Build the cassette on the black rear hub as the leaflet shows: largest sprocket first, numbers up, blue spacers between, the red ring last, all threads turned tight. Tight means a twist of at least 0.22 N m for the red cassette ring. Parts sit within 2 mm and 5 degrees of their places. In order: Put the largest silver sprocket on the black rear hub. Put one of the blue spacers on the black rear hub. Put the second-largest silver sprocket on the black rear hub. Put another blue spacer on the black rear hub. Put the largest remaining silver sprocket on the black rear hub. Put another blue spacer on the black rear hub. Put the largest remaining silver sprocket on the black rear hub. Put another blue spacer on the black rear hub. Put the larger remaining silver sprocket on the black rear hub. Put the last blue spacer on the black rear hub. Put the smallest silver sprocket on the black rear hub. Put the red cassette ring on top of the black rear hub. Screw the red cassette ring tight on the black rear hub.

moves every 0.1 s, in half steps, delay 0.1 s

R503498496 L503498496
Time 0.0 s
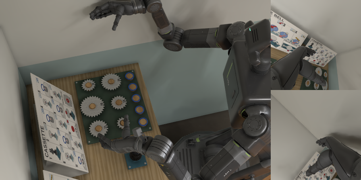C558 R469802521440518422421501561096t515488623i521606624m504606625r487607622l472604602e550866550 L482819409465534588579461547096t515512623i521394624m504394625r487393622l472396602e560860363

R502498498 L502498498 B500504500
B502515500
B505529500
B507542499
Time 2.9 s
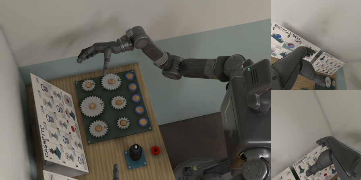C558 R458822477456540420411487543096t515488623i521606624m504606625r487607622l472604602e548869510 L474818362465534587579461547096t515512623i521394624m504394625r487393622l472396602e553860315

R491564505537476498500
R491560505537474498500
R491558503535474497500
R491556503537476498500
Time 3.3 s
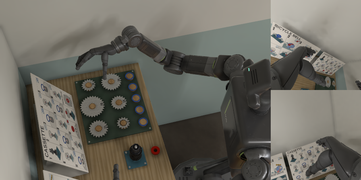C558 R457833478468557424405481526096t515488623i521606624m504606625r487607622l472604602e549867513 L474818362465534587579461547096t515512623i521394624m504394625r487393622l472396602e553860314

R493558503537476498500
R493558503537476498500
R494556501535476499500
R492556501536476500500
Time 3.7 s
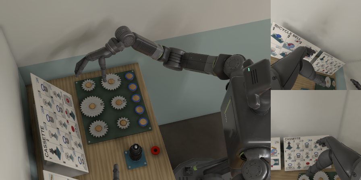C558 R455846480481575437402478503096t515488623i521606624m504606625r487607622l472604602e548863516 L474818362465534587579461547096t515512623i521394624m504394625r487393622l472396602e553860314

R492558501537474498500
R492556501537474498500
R494558499537476498500
R494560499536476500500
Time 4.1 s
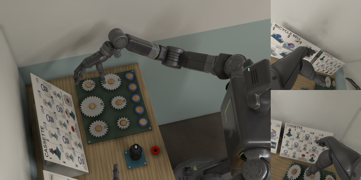C558 R453857481491588454403481482096t515488623i521606624m504606625r487607622l472604602e546860516 L474818362465534587579461547096t515512623i521394624m504394625r487393622l472396602e553860314

R494564499537476498500
R494566499537474498500
R496570499537474498500
R496576497536476500500
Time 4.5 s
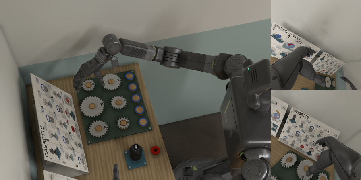C558 R452868483498596473407488465096t515488623i521606624m504606625r487607622l472604602e544858514 L474818362465534587579461547096t515512623i521394624m504394625r487393622l472396602e553860314

R498584498535476499500
R499594494535476499500
R501602496529482498500
R501602494518488499500
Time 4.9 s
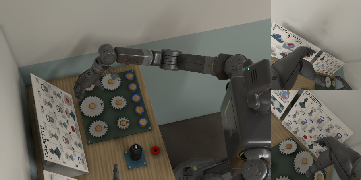C558 R451884483501600495414498449096t515488623i521606624m504606625r487607622l472604602e543859512 L474818362465534587579461547096t515512623i521394624m504394625r487393622l472396602e553860314

R503592496508494499500
R505580497
R504558499
R504542499
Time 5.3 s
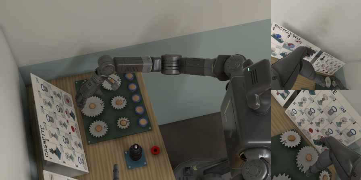C558 R451903483502600501416502445096t515488623i521606624m504606625r487607622l472604602e545865509 L474818362465534587579461547096t515512623i521394624m504394625r487393622l472396602e553860314

R503522496
hold
hold
hold
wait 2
